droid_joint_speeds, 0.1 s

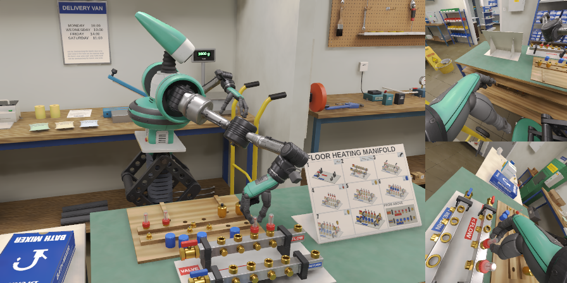R joints 66 46 79 46 -91 -107 100, 123 -766 147, -1 0 -100, -96 27 1, 7, tips 14 35 124, 24 58 125, 6 56 126, -10 42 56, -22 42 51. L joints 45 45 -33 129 89 -76 27, 336 21 263, -39 -37 -84, -66 75 -3, 96, tips 15 12 123, 21 -106 124, 4 -106 125, -13 -107 122, -28 -104 102. Torso joints 296. Base. Camera -313 -1709 724, 29 90 -31, 95 -30 1

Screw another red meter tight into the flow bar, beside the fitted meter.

[-0.25, -0.48, -0.05, 0.84, 0.12, 0.46, -1.18, 0.91, 0.004, -0.011, 0.001, 0.000, 0.017, 0.001, 0.000, 0.016, 0.001, 0.000, 0.000, 0.000, 0.000, 0.000, 0.000, 0.01, -0.01, -0.01, -0.02, -0.01, 0.00, 0.00, 0.00, 0.000, 0.000, 0.000, 0.000, 0.000, 0.000, 0.000, 0.000, 0.000, 0.000, 0.000, 0.000, 0.000, 0.000, 0.000, 0.000, 0.000, 0.000, 0.00]
